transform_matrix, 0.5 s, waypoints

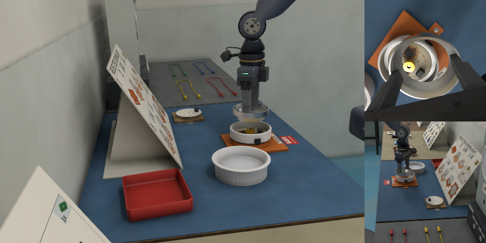R 386 -239 917, 1 0 -100, -79 -62 0, 74. Base. Camera 961 537 1225, -40 -85 -34, -90 44 -5
matrix: 0.619 -0.786 0.006 0.386 -0.786 -0.619 0.000 -0.239 0.004 -0.005 -1.000 0.917; gripper: 0.074
base: 0.000 0.000 0.000

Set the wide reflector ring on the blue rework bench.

matrix: -0.310 -0.951 0.001 0.316 -0.951 0.310 -0.002 -0.331 0.002 -0.002 -1.000 0.894; gripper: 0.077
